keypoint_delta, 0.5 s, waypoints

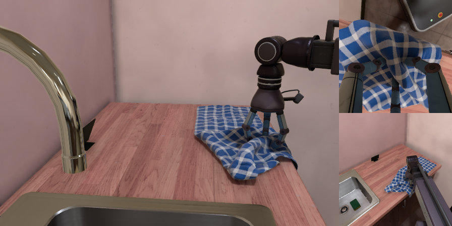R 260 346 839, 0 100 0, -33 0 -94, 47, tips 0 -31 147, 27 16 147, -28 16 147. Camera 369, 0 30 95, 100 1 0

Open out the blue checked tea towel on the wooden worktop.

R500500500494499483506499518t500510500i491495500m508495500
